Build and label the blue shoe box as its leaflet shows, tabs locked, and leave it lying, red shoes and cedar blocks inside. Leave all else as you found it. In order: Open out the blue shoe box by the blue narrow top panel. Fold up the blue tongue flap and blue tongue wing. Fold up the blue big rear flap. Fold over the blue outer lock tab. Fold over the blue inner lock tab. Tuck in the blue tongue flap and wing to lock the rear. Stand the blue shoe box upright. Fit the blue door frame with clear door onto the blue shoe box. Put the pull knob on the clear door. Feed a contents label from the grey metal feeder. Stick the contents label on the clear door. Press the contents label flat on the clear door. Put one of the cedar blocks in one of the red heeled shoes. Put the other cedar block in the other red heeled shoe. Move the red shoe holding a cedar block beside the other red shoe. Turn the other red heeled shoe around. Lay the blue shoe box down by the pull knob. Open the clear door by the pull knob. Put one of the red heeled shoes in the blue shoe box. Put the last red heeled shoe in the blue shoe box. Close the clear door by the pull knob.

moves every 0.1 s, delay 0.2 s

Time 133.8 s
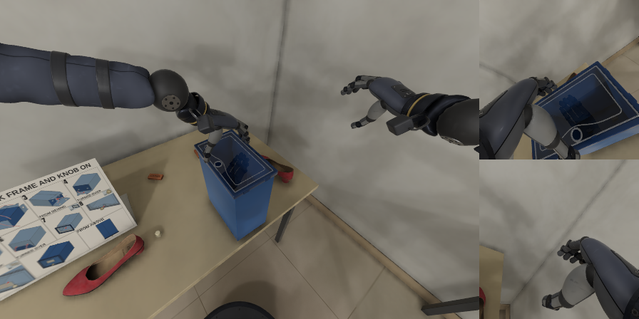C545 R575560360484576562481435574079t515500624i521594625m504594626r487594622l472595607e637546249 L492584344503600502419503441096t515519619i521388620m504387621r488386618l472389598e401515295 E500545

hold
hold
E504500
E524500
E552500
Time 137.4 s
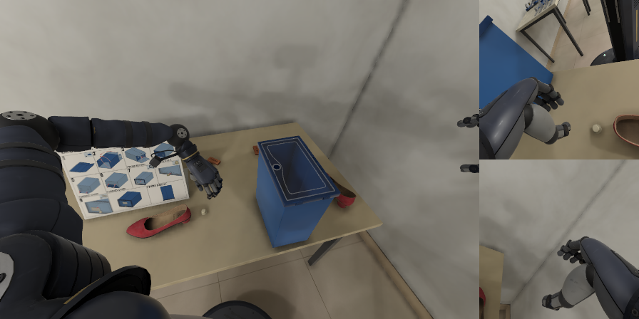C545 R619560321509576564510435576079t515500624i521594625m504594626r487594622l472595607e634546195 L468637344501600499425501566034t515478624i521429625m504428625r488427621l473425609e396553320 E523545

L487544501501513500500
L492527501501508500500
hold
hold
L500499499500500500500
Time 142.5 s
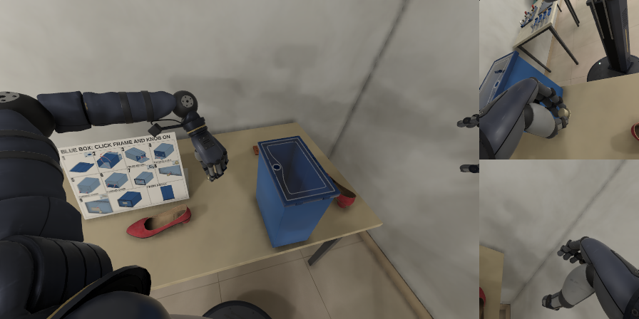C545 R619561321509576564510436576079t515500624i521594625m504594626r487594622l472595607e634547195 L478606342500600500432500574007t515465624i521440626m504446624r488448621l473446609e399545321 E523545

L531462497499498500500e521483511
L540470496500498500500e527483514
L547480496500498500500e533485516
L550490495500498500500e537488516
L551497495500498500500e540490515
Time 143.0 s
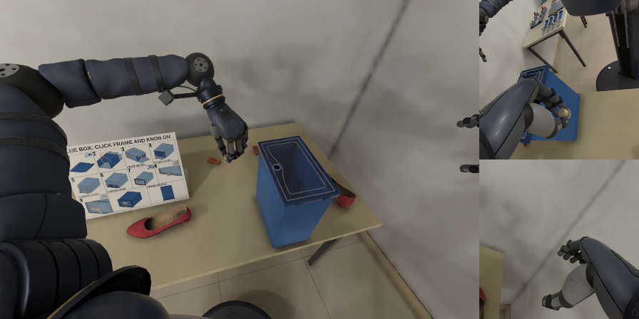C545 R619561321509576564510435576079t515500624i521594625m504594626r487594622l472595607e634547195 L494585340500600500430500571007t515465624i521440626m504446624r488448621l473446609e408535325 E523545

L551499496500498500500e542492514
L552500495500498499500t504487496m500501500e542494512
L548500495501498499500e540496509
L529500497e524498504
L509500499500499499500
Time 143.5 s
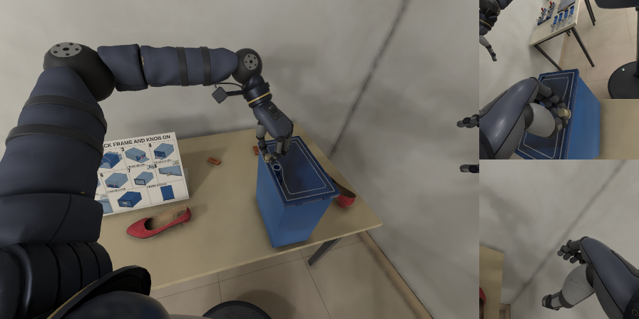C545 R619561321509576564510436576079t515500624i521594625m504594626r487594622l472595607e634547195 L522583338499600499427500568007t515466624i521440626m504446624r488448621l473446609e430529333 E523545

L499500500
hold
hold
hold
L499505501500500497500
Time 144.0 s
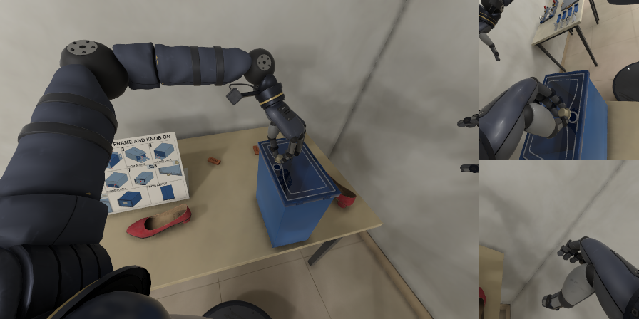C545 R619560321509576564510435576079t515500624i521594625m504594626r487594622l472595607e634546195 L527583337500600500426500567007t516466624i521440626m504446624r488448621l473446609e437529334 E523545

L497510501500500495500
L496510501500500496500
L498507501
L500504500
L502502499t502488497
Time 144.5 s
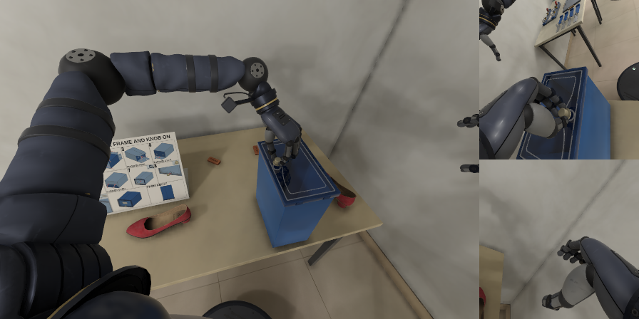C545 R619560321509576564510436576079t515500624i521594625m504594626r487594622l472595607e634546195 L527587338505600500426504567007t516466624i521440626m504446624r488448621l473446609e434532335 E523545

L501503500
L500503500
L499503500
L499503500
L500503500
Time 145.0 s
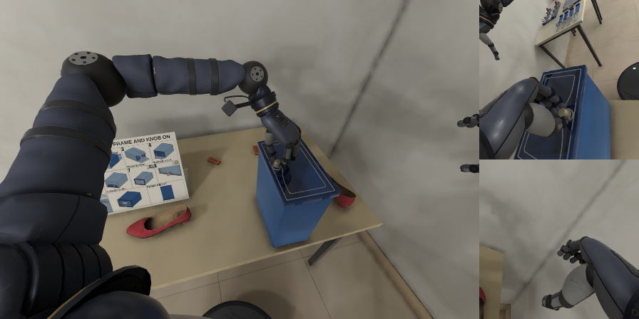C545 R619560321509576564510436576079t515500624i521594625m504594626r487594622l472595607e634546195 L527588338505600500426504567007t515466624i521440626m504446624r488448621l473446609e433533335 E523545

L500503500
hold
L500500500
hold
hold
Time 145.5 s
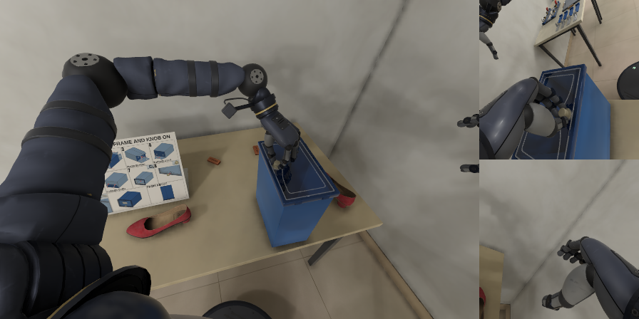C545 R619560321509576564510435576079t515500624i521594625m504594626r487594622l472595607e634546195 L527589338505600500426504567007t515466624i521440626m504447624r488448621l473446609e433534335 E523545

Lt502491497i499509497
Lt501497499i500503499
Lt500501500i500499500m500499500r500499500l500499500
Lt500502500i500498500m500497500r500497500l500497500
Lt500503500i500497500m500496500r500496500l500496500
Lt500504500i500496500m500495500r500495500l500495500
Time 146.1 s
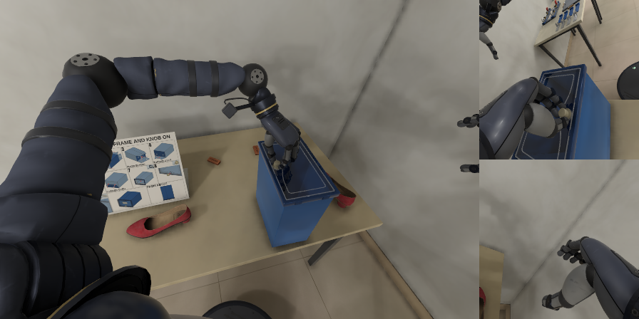C545 R619560321509576564510436576079t515500624i521594625m504594626r487594622l472595607e634546195 L527589338505600500426504567009t515467624i521439626m504447624r488448621l473446609e434534335 E523545

Lt500508500i500491500m500487501r500485500l500485500
Li500494499l499487500
Lt500504500l500491500
Ll500497500
Lm500499500
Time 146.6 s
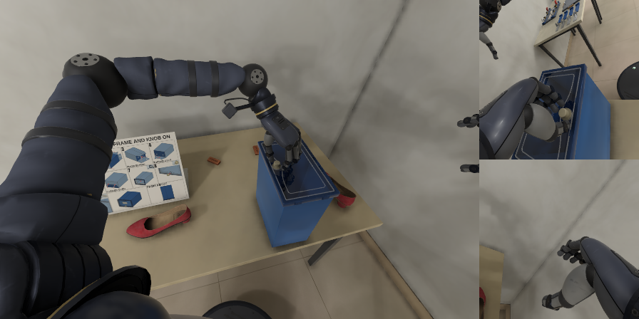C545 R619560321509576564510436576079t515500624i521594625m504594626r487594622l472595607e634546195 L527590338505600500426504567027t515475625i521431626m504434625r488433621l472432609e434534335 E523545

Ll500499500
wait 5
L500496500500500501500
L500491500500500503500
L501488500500500504500e507488498
L502488498500500504500
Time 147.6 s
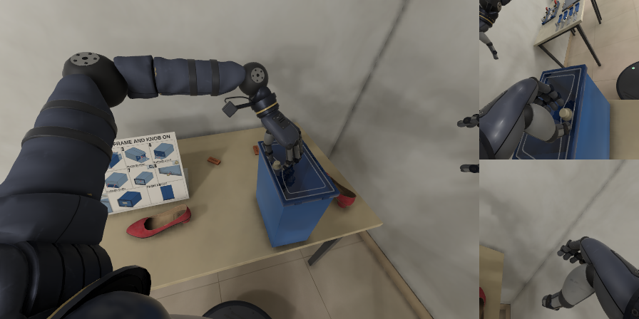C545 R619560321509576564510436576079t515500624i521594625m504594626r487594622l472595607e634546195 L527588338504600500426503567030t515476625i521430625m504431625r488430621l472428609e434533335 E523545

L509492491
L515498484
L511503488
L504505496
L500508500
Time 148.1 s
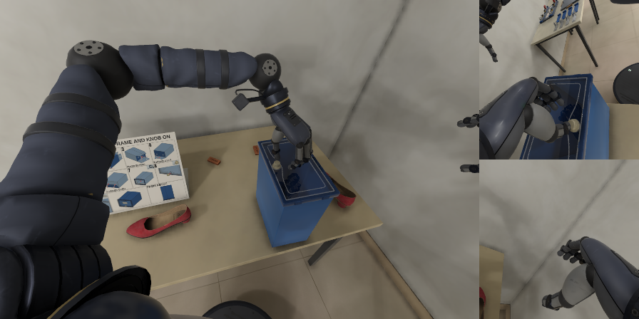C545 R619560321509576564510436576079t515500624i521594625m504594626r487594622l472595607e634546195 L531585333500600500426500567030t515476625i521430625m504431625r488430621l472428609e439529335 E523545

L500510500
L500512500e501502501
L500516500
L500516501
Lt501499500
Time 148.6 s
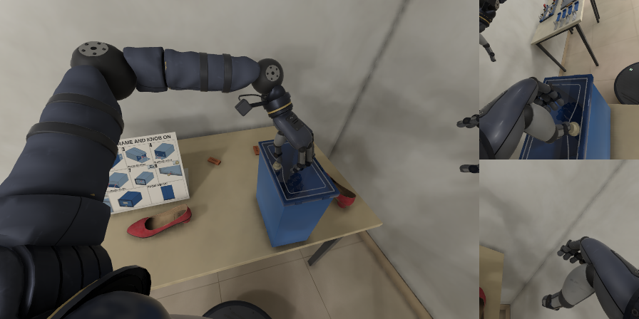C545 R619560321509576564510435576079t515500624i521594625m504594626r487594622l472595607e634547195 L532587333500600501426500567030t514476624i521430625m504431625r488430621l472428609e440530336 E523545

L499515502
L499514502
L499507501t501499501
L499499501
L499491501t501499501
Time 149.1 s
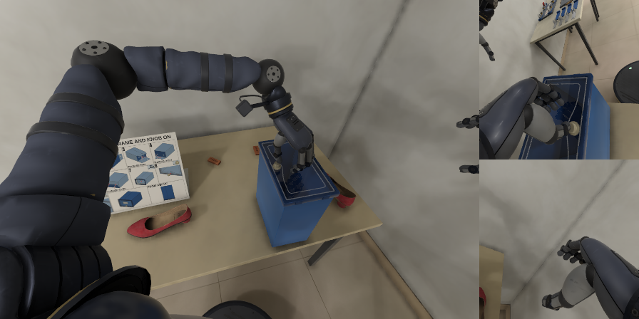C545 R619561321509576564510435576079t515500624i521594625m504594626r487594622l472595607e634547195 L532587334499600501426498567030t515476624i521430625m504431625r488430621l472428609e441529336 E523545

L499482500
L498473499e498488496
L498472498e499486495
L499483499
Lt499501499
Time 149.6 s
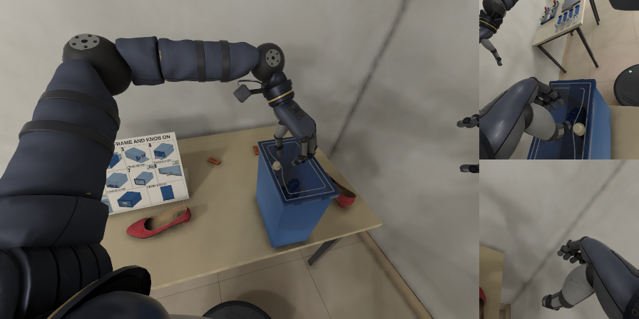C545 R619561321509576564510436576079t515500624i521594625m504594626r487594622l472595607e634546194 L531580333500600500426500567029t516475625i521430625m504431625r488430621l472428609e439527334 E523545

hold
L500500501t499500500
hold
R500495499e500495500 L500495499e500494500
R500487499e500487500 L500487499e500486500
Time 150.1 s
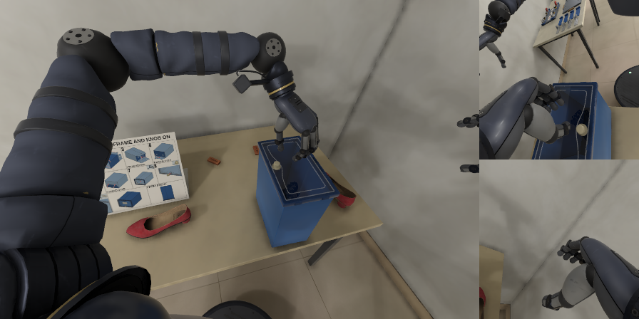C545 R619561321509576564510436576079t515500624i521594625m504594626r487594622l472595607e634546194 L531575333500600500426500567030t515476624i521430625m504431625r488430621l472428609e439525333 E523545

R500480500e500480500 L500479500e500480500
R499475500e500477500 L499475500e500477499
R499474500e500478500 L499475500e500478499
R500477500e500481500 L500478499e500480500
R500481500e500481500 L500481500e500481500
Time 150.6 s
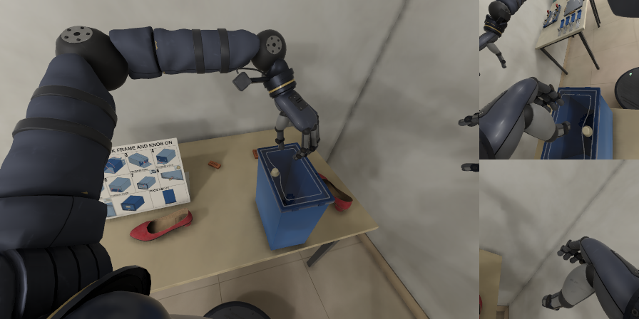C545 R619559321509576564511435576079t515500624i521594625m504594626r487594622l472595607e634547195 L531574333500600500426500567030t515475625i521430625m504431625r488430621l472428609e439525333 E523545

R500486500e500482499 L500486500e500483501
R500493500e500487499 L500493500e500488501
hold
hold
hold
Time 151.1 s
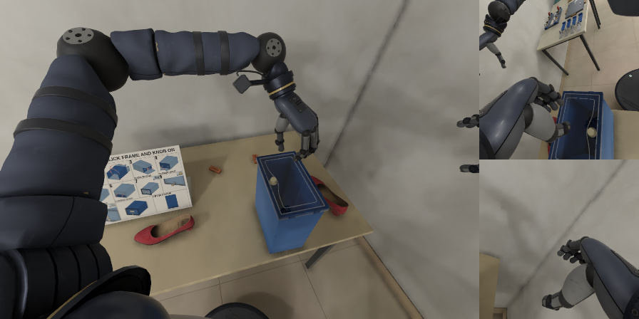C545 R619561321509576564511436576079t515500624i521594625m504594626r487594622l472595607e634547195 L531576333500600500426500567030t515475625i521430625m504431625r488430621l472428609e439525333 E523545

R500499500
hold
Rt500496500i500505499m500502500
Rt500485497i500517494m500511497r500506499l500503499
Rt500474491i500528487m500524491r500515496l500508496
Rt499471485i500527485m500526488r500527489l498521486
Rt499479485i500519487m500523487r500526487l498523483
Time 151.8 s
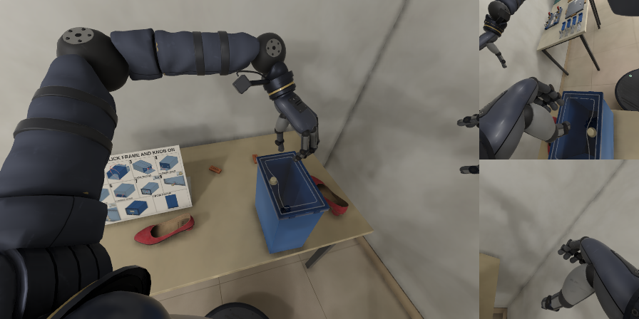C545 R619561321509576564510435576090t514494624i521600624m504597625r487596621l472595607e634546195 L531575333500600500426500567030t515475625i521430625m504431625r488430621l472428609e439524333 E523545

Rt500490491m500515490l498519483
Rt501495495i500504497r500511492
Rt501498498m500503498l499505494
R501501499t501503503i500497503m500497503r500497503l501498503 L499500501500499500500
R511514496498499500500t500505505i500495505m500495505r500495504 L493500506499493498500
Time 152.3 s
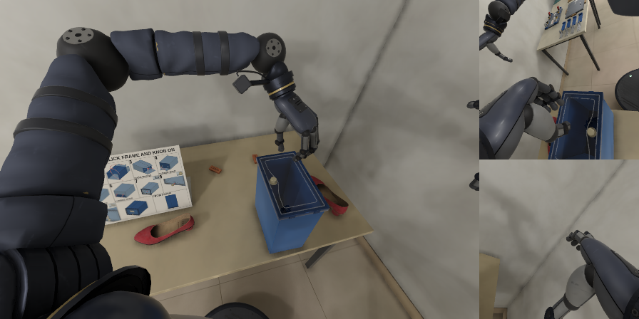C545 R619561321509576564510435576096t514464607i521629607m504630608r487627607l470623586e634546195 L531575333500600500426500567030t515475625i521430625m504431625r488430621l472428609e439524333 E523545

R522530492495498500500m500495504 L485500513497487495500
R526537489494498500500t500502501i500499501m500499501r500499501 L481500516496484494500
R526537489493498499500t501511506i500494503m500496501 L480501516496484494500
R527538489493497499500t500501500i500498501m500499500 L481501516496484494500e469506492
R528538489494497499500t500506503i500494503m500497501 L481501516497484494500
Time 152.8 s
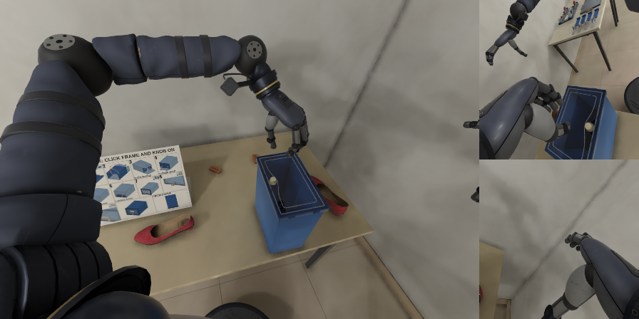C545 R627572318507580559509440580096t515469611i521625611m504626613r487625609l471620589e633550191 L526575338506600496416507554030t515475625i521430625m504431625r488430621l472428609e429527332 E523545

R529539489494498499500t500495497i500502500m500501501 L482501516498483494500
R528538489493498499500t500500501i499500500m500501500 L482501515498483493500
R527537489493498499500t500496498i500503499m500501500 L481501515498484493500
R527537490494497499500i500501499 L480501516499484493500
R527538490494497498500 L481501516499484493500e473506484
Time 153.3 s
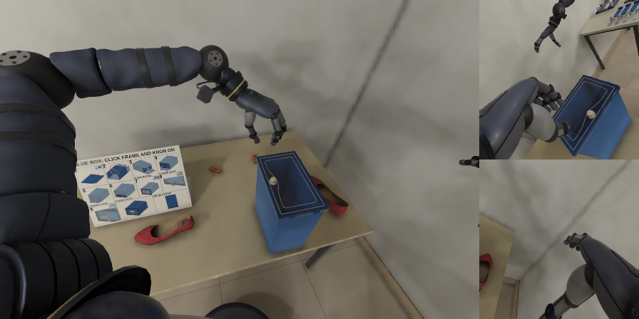C545 R642593312506587549504451587096t515472613i521623613m504624613r487625609l471620589e632553188 L516576346520598495405520524030t515475625i521430625m504431625r488430621l472428609e412532327 E523545

R528538489494498498500 L482501515500484493500
R528538489493498499500 L482501515500483493500
R528538489493497499500 L481502515500483494500
R527538490494497498500 L481501515501484494500
R527538490494498498500 L482501515502484493500
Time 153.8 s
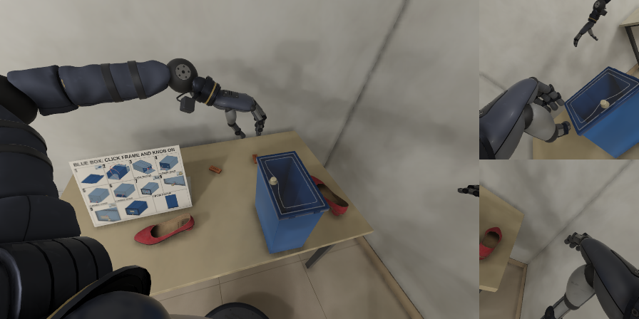C545 R656612306506592540500460592096t515470612i521623612m504624613r487625609l471620589e634553193 L507576354532595501405532497030t515475625i521430625m504431625r488430621l472428609e398536318 E523545

R527538490494498498500 L482502515502483493500
R526536490494497498500 L482502515502483494500
R516523493e499523507 L482501514503484494500e486509485
R506508498 L482501514503484494500e486514486
L482501513504484494500e489514488
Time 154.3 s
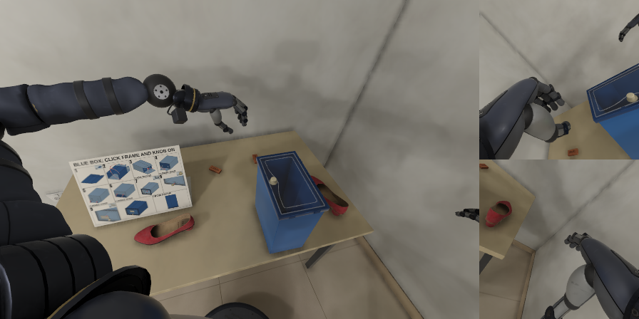C545 R672636299507596528493473596096t515470612i521623612m504624613r487625609l471620589e636559205 L496577364542589517418545466030t515475625i521430625m504431625r488430621l472428609e388540309 E523545

L482501513504484495500e490514489
L483502514504484495500
R500500500 L483502515504483495500
L483501515505483495500
L483500515506483495500
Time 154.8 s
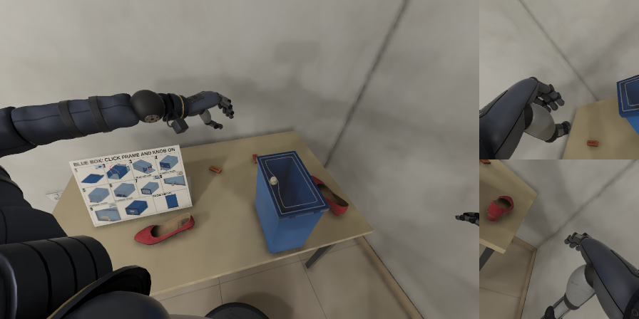C545 R674637299507596527493474596096t515470612i521623612m504624613r487625609l471620589e636563204 L487578373544583536436556448030t515475625i521430625m504431625r488430621l472428609e382548303 E523545

L489499510504489496500
hold
L499500501501499500500
hold
hold
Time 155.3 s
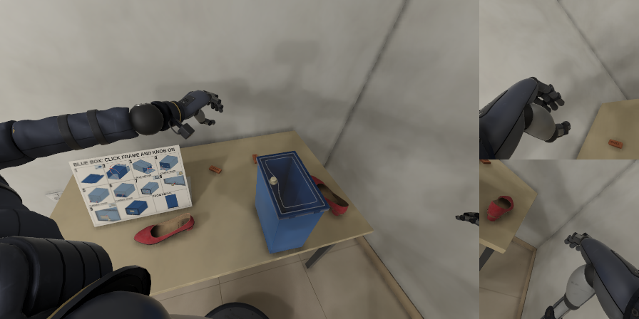C545 R674637298507596527493474596096t515470612i521623612m504624613r487625609l471620589e635563204 L480578379540576551454564439030t515475625i521430625m504431625r488430621l472428609e380551300 E523545

hold
E487500
E461500
E427500
E396500
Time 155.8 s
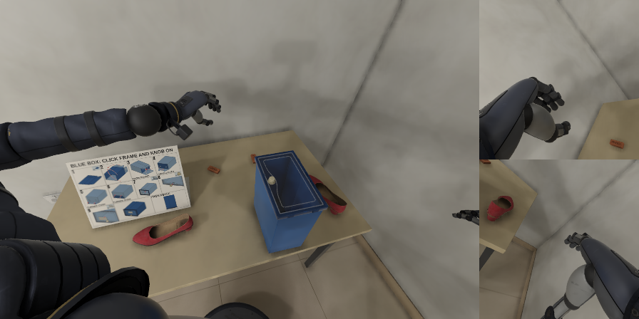C545 R672637303506596527490474596096t515470612i521623612m504624613r487625609l471620589e636563208 L476578378538576553455565438030t515475625i521430625m504431625r488430621l472428609e378551297 E521545

E376500
E371500
E383500
E409500
E445500
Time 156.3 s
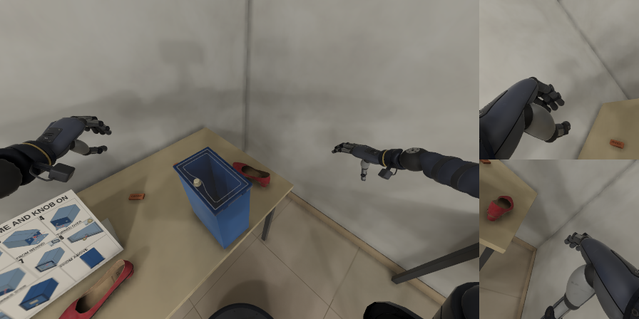C545 R603637386490596526439474574096t515470612i521623612m504624613r487625609l471620589e626563287 L398578341502576565497565424030t515475625i521430625m504431625r488430621l472428609e361551218 E487545

hold
hold
hold
hold
hold
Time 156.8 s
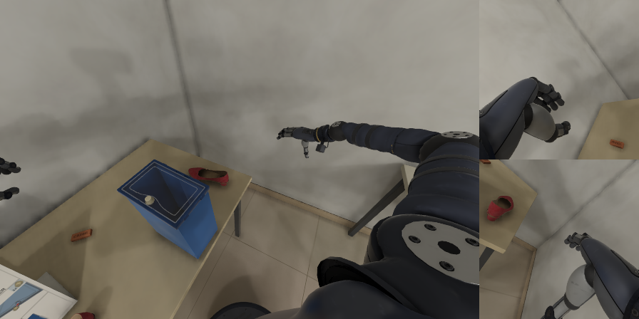C545 R561637407484596523422474557096t515470612i521623612m504624613r487625609l471620589e608563317 L374578311486576563516565425030t515475625i521430625m504431625r488430621l472428609e369551184 E473545

hold
B501500499
B509500493
B523500481
R500502502 L499502504 B537499468
B548498459
L499503508 B554498456
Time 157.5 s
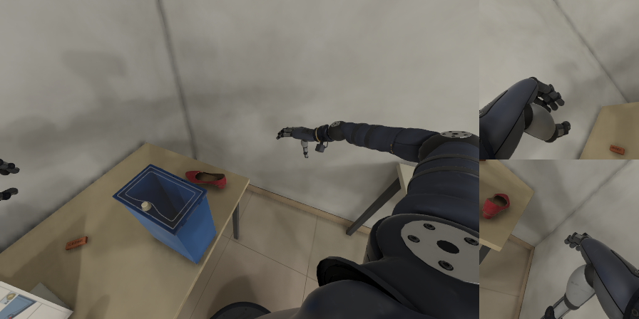C545 R560636408484596523422473556096t515470612i521623612m504624613r487625609l471620589e607563319 L374577312486576564516565426030t515475625i521430625m504431625r488430621l472428609e370552183 E473545

B553498459
B545498463
B533499472
B518500486
R500497496 L501497494 B505500498
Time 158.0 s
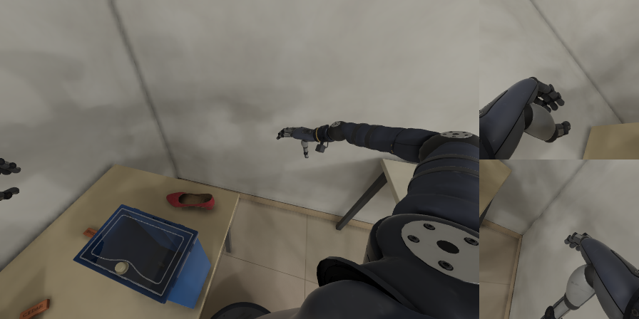C545 R561638406484596522422474557096t515470612i521623612m504624613r487625609l471620589e608563314 L374578311486577563516564425030t515475625i521430625m504431625r488430621l472428609e371551179 E473545

B500500506
B500500513
B502500519
B503500525
R498501503 L499502501 B504500532
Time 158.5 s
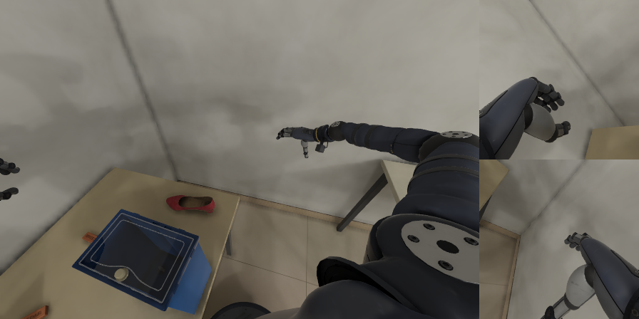C545 R560637407484596523422473557096t515470612i521623612m504624613r487625609l471620589e608563317 L374577312486576563516565426030t515475625i521430625m504431625r488430621l472428609e368551186 E473545

B504500538
L499499497 B504500543
B505500548
R499500500 B506500553
B506500558
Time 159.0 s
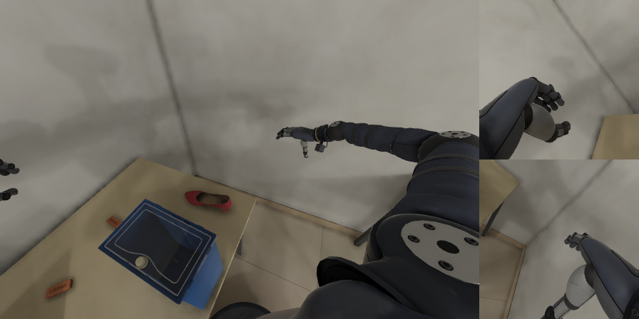C545 R560637407484596523422474557096t515470612i521623612m504624613r487625609l471620589e609563315 L374578311486576563516565426030t515475625i521430625m504431625r488430621l472428609e368551186 E473545

B507500563
L499500499 B507500567
L499500498 B507500571
R499499499 B508500574
B509500577
